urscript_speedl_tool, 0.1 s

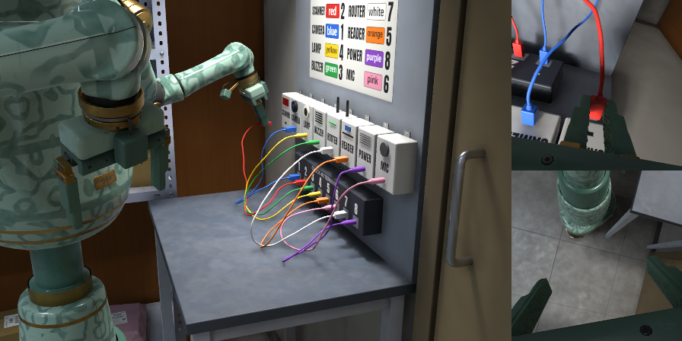R -176 229 628, -12 93 34, 72 -16 68, 110. L 19 339 1588, 35 93 12, -33 0 94, 16. Base. Camera 1394, 0 30 95, 100 2 0

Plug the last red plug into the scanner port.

speedl(in_tool([0.000, 0.000, 0.000, 0.00, 0.00, 0.00]), a=5) # right
rq_move(0) # right
speedl(in_tool([-0.088, 0.003, 0.046, 0.06, 0.02, 0.09]), a=5) # left
rq_move(255) # left
set_base([0.000, 0.000, 0.00])
